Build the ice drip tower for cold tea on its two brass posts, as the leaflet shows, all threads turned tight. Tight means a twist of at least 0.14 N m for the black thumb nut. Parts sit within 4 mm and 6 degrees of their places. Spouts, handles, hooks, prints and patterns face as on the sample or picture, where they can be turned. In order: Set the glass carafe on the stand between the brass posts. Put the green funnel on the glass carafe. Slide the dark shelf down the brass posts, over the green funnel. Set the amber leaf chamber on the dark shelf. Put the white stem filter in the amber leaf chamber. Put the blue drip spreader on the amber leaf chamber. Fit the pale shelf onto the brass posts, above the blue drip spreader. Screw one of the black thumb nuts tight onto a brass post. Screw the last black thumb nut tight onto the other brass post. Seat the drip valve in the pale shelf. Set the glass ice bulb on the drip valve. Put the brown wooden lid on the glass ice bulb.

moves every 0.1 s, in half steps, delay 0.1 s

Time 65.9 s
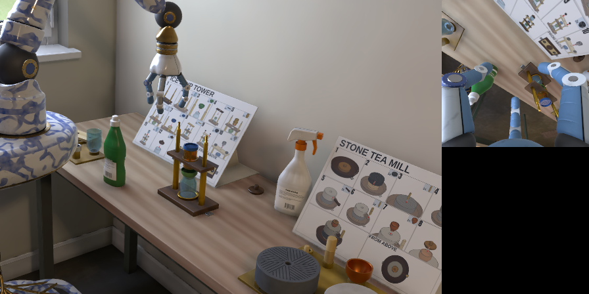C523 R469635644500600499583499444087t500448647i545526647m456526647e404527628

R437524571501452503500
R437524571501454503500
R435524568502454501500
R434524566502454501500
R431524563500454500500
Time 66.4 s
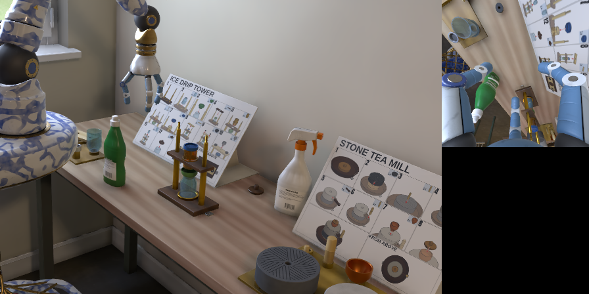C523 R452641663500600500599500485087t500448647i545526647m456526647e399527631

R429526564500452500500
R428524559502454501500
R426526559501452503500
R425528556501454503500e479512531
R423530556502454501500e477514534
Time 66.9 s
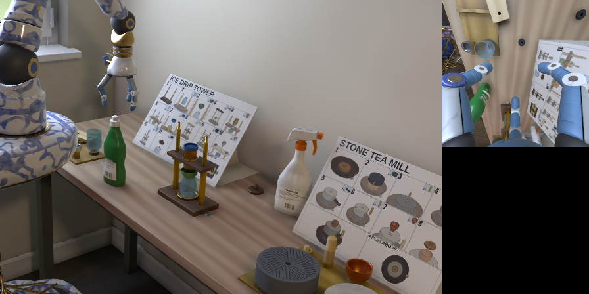C523 R435647678501600500597499525087t500448647i545526647m456526647e395528637

R419532554500454500500e480516533
R418538552500452500500
R417544549501454503500
R418552547501454503500
R426562542502458501500
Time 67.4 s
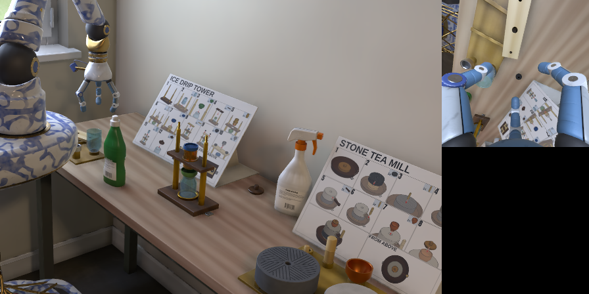C523 R411658694500600499574500567087t500448647i545526647m456526647e389534647

R436570532502466501500
R457568519502478501500
R480560508502490501500
R495534502
hold
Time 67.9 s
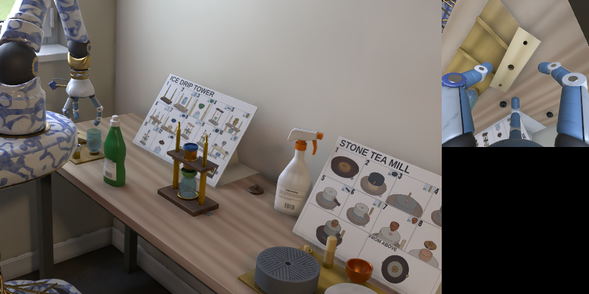C523 R397675701500600500554500584087t500448647i545526647m455526647e386544660

R501500498500500500500
hold
R500502500t500503500i498499500m502499500
R498516499t500502500i497498500m503498500
R496530499500498500500t500506500i492496500m508495500
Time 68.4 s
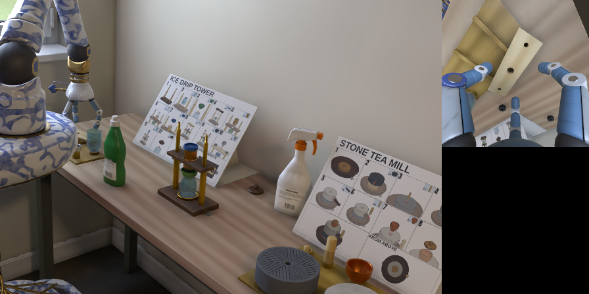C523 R396677701500600500554500584087t500449647i545526647m456526647e386545661

R498534499t500501500i499500500m501500500
R499528497t500505500i495497500m505497500
R499516497t500499500i501501500m498501500
Rt500499500
Rt500499500i502501500m498501500
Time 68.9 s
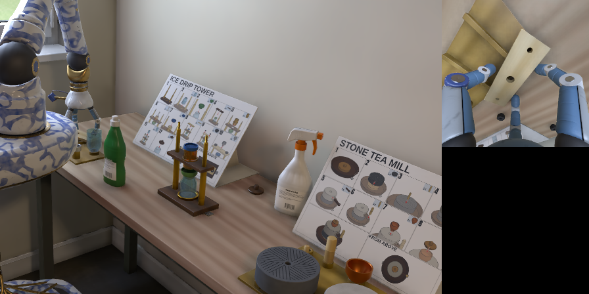C523 R396684701500600500553500585075t500454647i539523647m461523647e387550665

hold
Rt500503500i498498500m503499500
Rt500508500i494496500m507496500
Rt500505500i496497500m504497500
Rt500505500i496498500m504497500
Rt500505500i495498500m504497500
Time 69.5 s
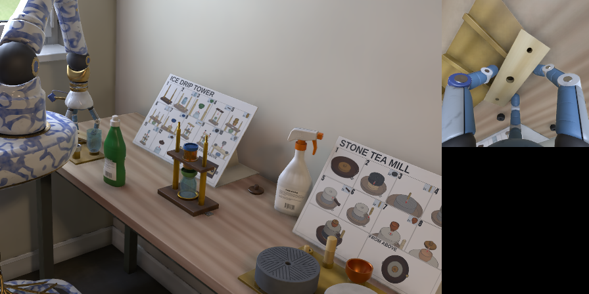C523 R396684701500600500553500585068t500458647i537521647m464521647e387550665

Rt500502499i497499499m503498499
Rt500507498i492495498m509495498
Rt500512497i487491496m514491496
R500494500t500514497i486490496m515490496
R502470501t500517496i488489496m512490496
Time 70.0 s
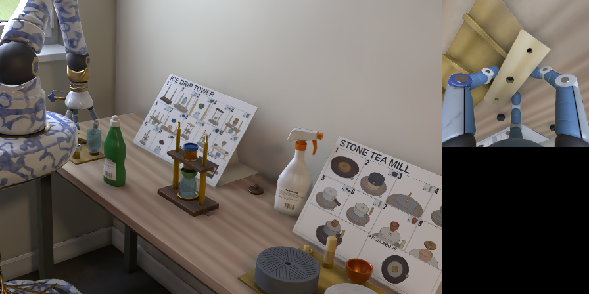C523 R396684701500600500553500585056t500460646i529519645m472519645e387550665

R507440498t500518496i492490498m509489497
R519416494500502500500t500515497i496491499m505489498
R532404488t500513498i499491499m501490499
R550408479500504500500t500510498i502493499m498492499
R562416473t500508498i504495500m496494500
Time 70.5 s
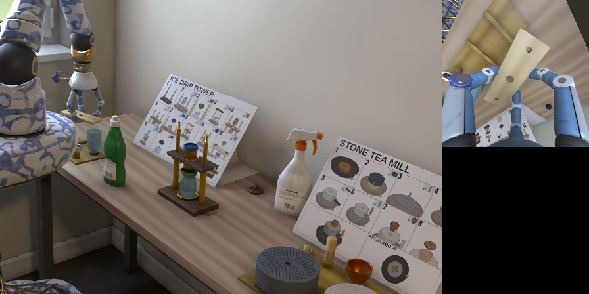C523 R401665699500600501554499584054t500460647i527518646m473518646e387539654

R575426467497504501500t500507498i505497500m496496500
R584438462497506501500m496497500
R587448457498506499500t500512498i502494500m499494500
R589456453498506499500t500516497i496490498m504490498
R590464449500508500500t500519495i492488496m508487496
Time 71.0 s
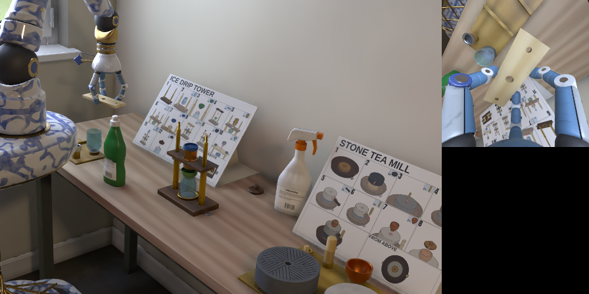C523 R422647689500600500557500582057t500460647i529518646m471518646e393529639

R591468445500508500500t500516496i494488497m506488497
R588472442498506499500t500514497i498491498m502490498
R589476440498506499500t500512497i501492499m499492499
R588480438498506499500t500511498i501493500
R585478435498506499500i501494500m499493500
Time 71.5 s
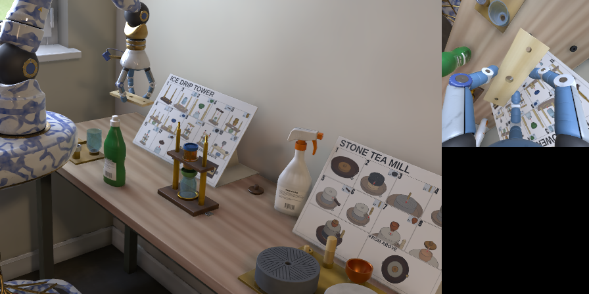C523 R447640674499600500563500578056t500459647i529518645m472517646e401527630

R584478430501506498500t500514497i499492499m501491499
R580478429501506498500i498491498e520502486
R579478426498508499500t500513497i500492499m501492498
R575478425498508499500t500512497i501493499m500493498
R574480422498506499500m499493499
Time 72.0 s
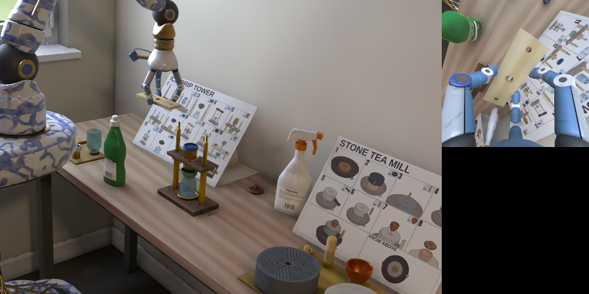C523 R469634654500600500567500574056t500459647i529517646m472517646e407527625

R571480419500506500500
R570482417500506500500t500516496i497491498m503490498
R566482415498506499500t500518495i495489497m505489497
R564484415498506499500t500516496
R564488410499508497500i497489498m503489498
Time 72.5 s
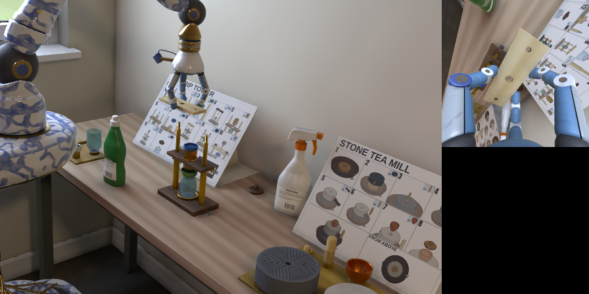C523 R486629635499600500571500571055t500459647i528517646m472517646e416529620

R559494411501508498500i498490498m502490498
R553500417
R536512441498502499500
R520522469498502499500
R508516488
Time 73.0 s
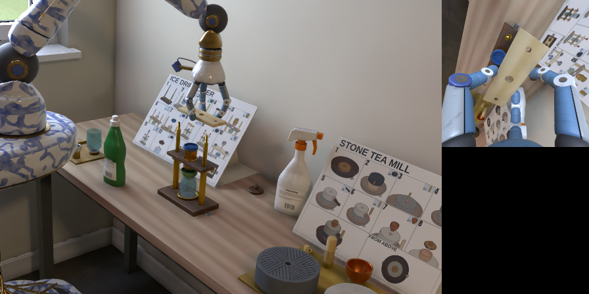C523 R501629612499600500574500567055t500459647i528517645m472517645e427534615

hold
hold
hold
hold
hold
R489500490
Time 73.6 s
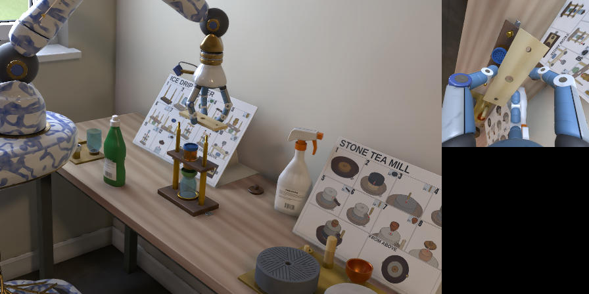C523 R502631611500600500575500567055t500459647i528517645m472517645e428535615

R477502481
R472504477
R476506479
R484510484
R491514490
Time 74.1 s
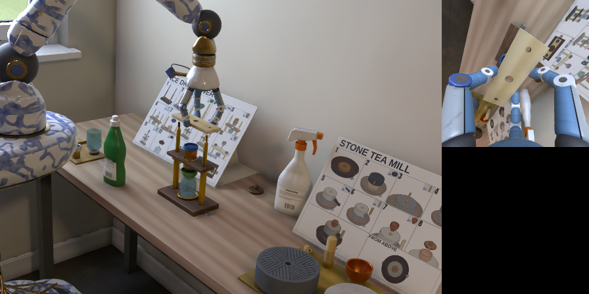C523 R497632607500600500575500567055t500459647i528517645m472517645e425532613

hold
hold
R500500500
hold
hold
hold
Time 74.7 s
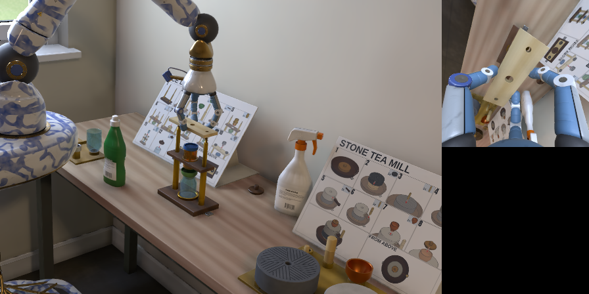C523 R496634606500600500575500567055t500459647i528517645m472517645e425532612

R500502500
R502506501
R502510501
R500510500i499490498
hold
Rt500515497i490494497m510494497
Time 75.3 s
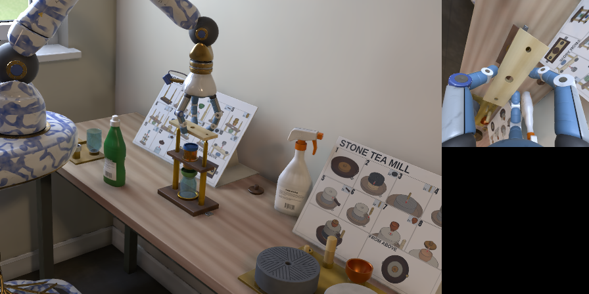C523 R496636606500600500575500567055t500459647i529517645m472517645e426533613

hold
hold
R500508500t500512497i497493498m503493498
R500518500t500510498i501495499m499494499
R502520501t500508498i504496500m496496500
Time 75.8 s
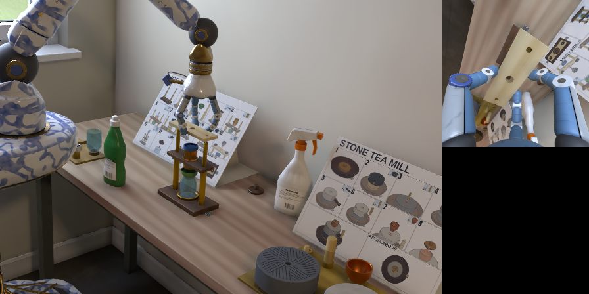C523 R496637606500600500575500567052t500460647i525518645m475518645e426533613

R500516500t500507499i505497501m495497501
hold
Rt500512498i500494499m500494499
Rt500513497i496492498m504492498
hold
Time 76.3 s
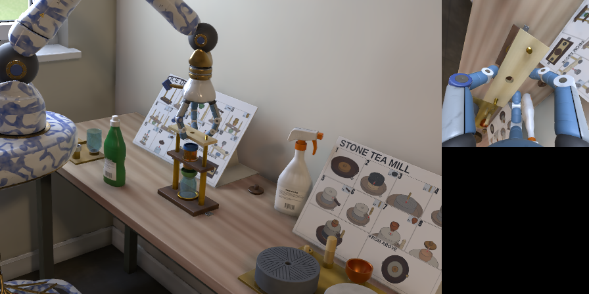C523 R496640606500600500575500567055t500459647i528518646m473518646e428534613

Rt500511498i496495499m504495499
Rt500507499i500498500m500497500
R502500501t500499500i509502501m491502501
R502498501t500493500i514505501m485505501
Rt500493500i515505501m485506501
R500496500t500494500
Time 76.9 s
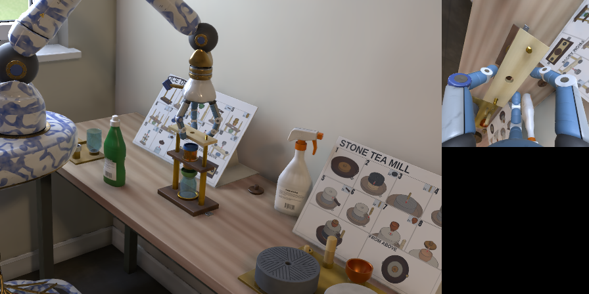C523 R496640606500600500575500567064t500457647i533520646m467520646e428534613

R499490502t500498500i504502500m496502500
R499474502
R495458507
R489454530500498500500
R481460555500494500500
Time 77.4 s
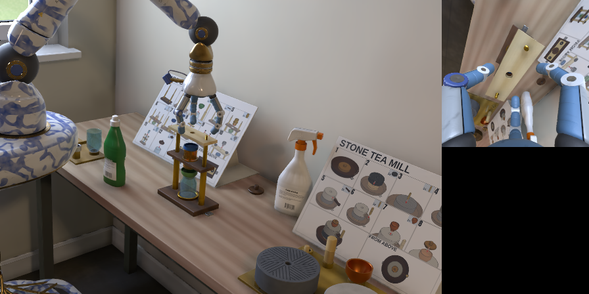C523 R496634607500600500575500567081t500452647i542524646m458524647e425532613

R473466577500492500500
R468470590500492500500
R465474598500490500500
R465478598502490501500
R465480598502490501500
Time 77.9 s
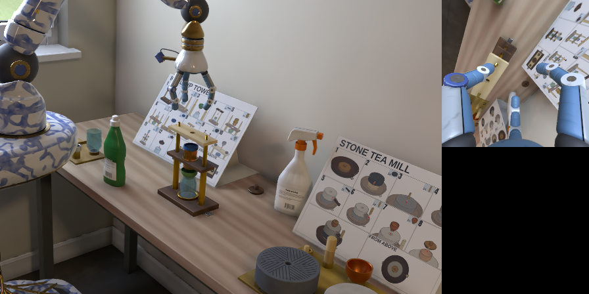C523 R488625627501600499570500572081t500452647i542524646m458524647e416528617

R465480598500490500500
R465484600499490502500
R465486600501490503500
R464484602502490501500
R463484599503490499500e485506535
